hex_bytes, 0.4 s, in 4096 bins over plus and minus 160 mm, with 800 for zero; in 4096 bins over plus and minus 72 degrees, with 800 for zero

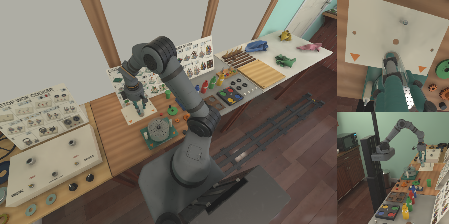R -181 681 491, 0 100 0, 3 0 100, 42. Base. Head -31 55. Camera 838, 0 82 57, 100 0 0

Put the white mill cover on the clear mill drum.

57E5CF4F98047FE81DC41800800800800800
